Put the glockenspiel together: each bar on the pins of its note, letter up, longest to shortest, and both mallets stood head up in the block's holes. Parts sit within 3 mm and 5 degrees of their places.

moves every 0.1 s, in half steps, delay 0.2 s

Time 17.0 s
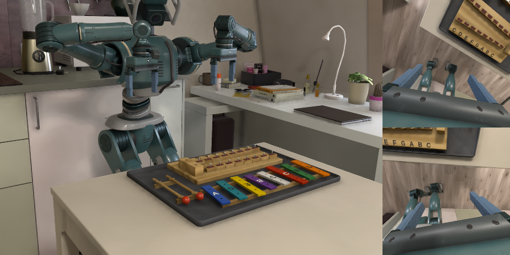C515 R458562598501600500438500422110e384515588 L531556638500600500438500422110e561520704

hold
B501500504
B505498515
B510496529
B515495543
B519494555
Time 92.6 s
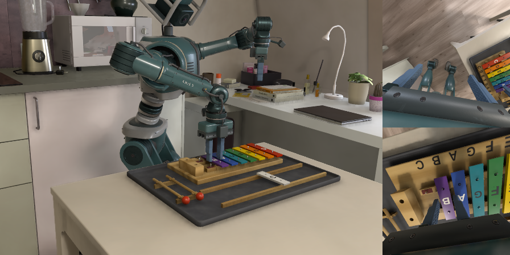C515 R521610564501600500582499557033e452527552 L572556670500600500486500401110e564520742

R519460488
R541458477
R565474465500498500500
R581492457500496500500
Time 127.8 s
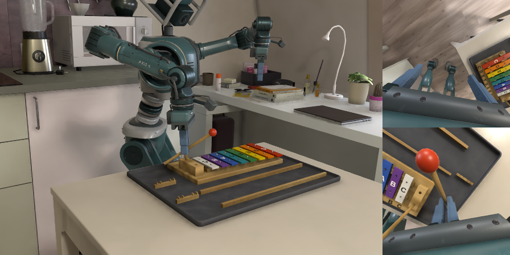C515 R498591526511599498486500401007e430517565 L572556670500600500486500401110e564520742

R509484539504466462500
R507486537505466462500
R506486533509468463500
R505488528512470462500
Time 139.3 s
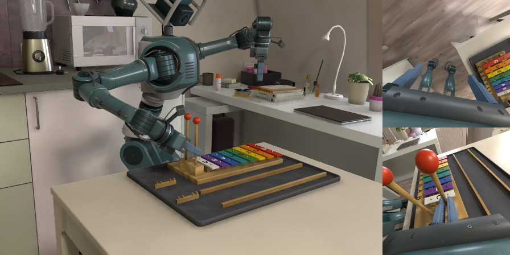C515 R507598546572554545551503414007e416552574 L572556670500600500486500401110e564520742

R500500498
hold
hold
hold
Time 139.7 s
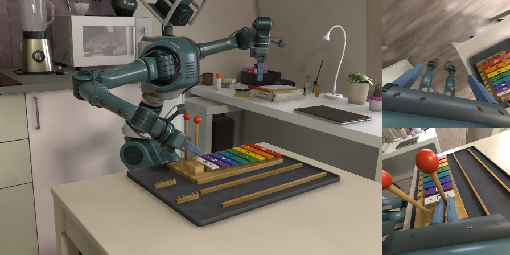C515 R507597546571555544551503414007e416552574 L572556670500600500486500401110e564520742

hold
hold
hold
R498504500498500501509
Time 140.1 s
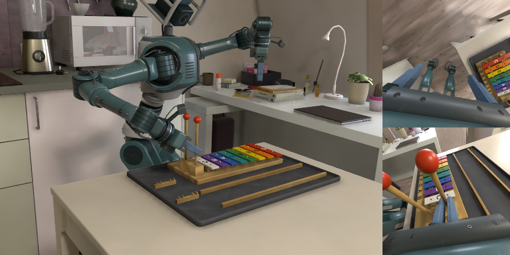C515 R507597546571555544551503414007e416552574 L572556670500600500486500401110e564520742

R500506500
hold
R500502500500500500514
hold
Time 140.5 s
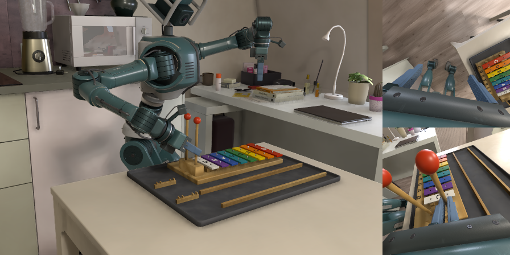C515 R507598546571556544551502414007e416552574 L572556670500600500486500401110e564520742

hold
hold
hold
hold
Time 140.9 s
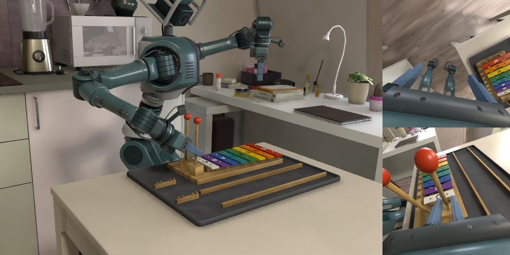C515 R507598546571556544551502414021e416552574 L572556670500600500486500401110e564520742

hold
hold
hold
hold
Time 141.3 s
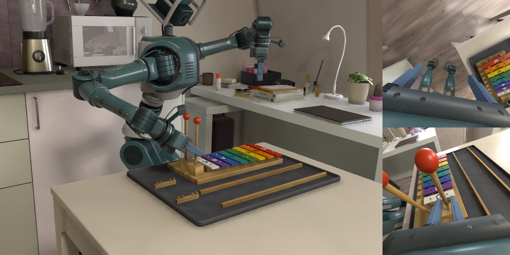C515 R507598546571556544551502414021e416552574 L572556670500600500486500401110e564520742

hold
R487490493
R475478485
R465458477
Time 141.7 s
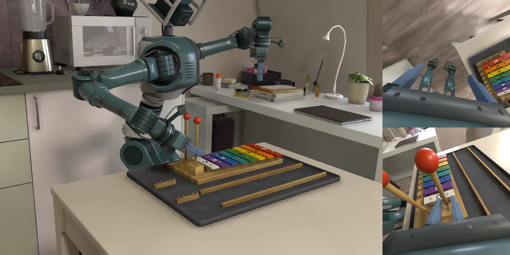C515 R507598546571556544551502414021e416552574 L572556670500600500486500401110e564520742

R459440473
R465426477
R473420483
R483428487
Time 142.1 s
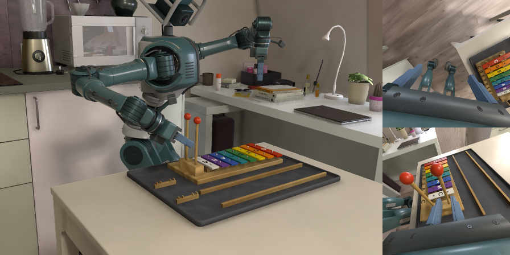C515 R499588541571556544551502414021e414549575 L572556670500600500486500401110e564520742

R488440491
R491456494
R495470497
hold
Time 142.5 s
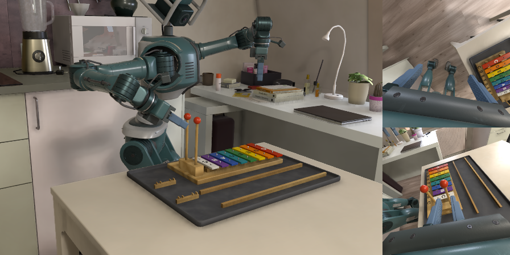C515 R495573538571556544551502414021e413545576 L572556670500600500486500401110e564520742

R500496500
hold
hold
hold
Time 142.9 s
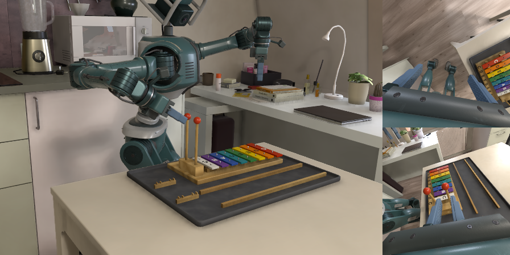C515 R495570538571555544551502414021e413544576 L572556670500600500486500401110e564520742

hold
hold
hold
hold
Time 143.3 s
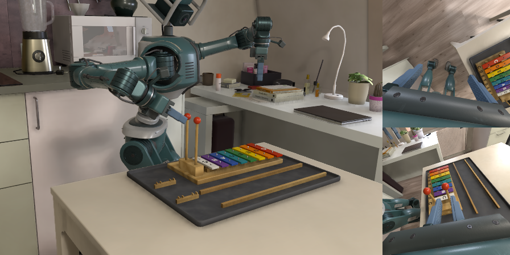C515 R495570538571555544551502414021e413544576 L572556670500600500486500401110e564520742

hold
hold
hold
hold
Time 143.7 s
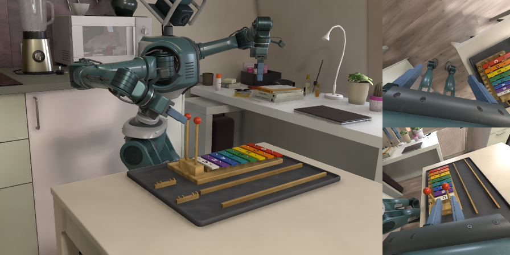C515 R495570538571555544551502414021e413544576 L572556670500600500486500401110e564520742

done
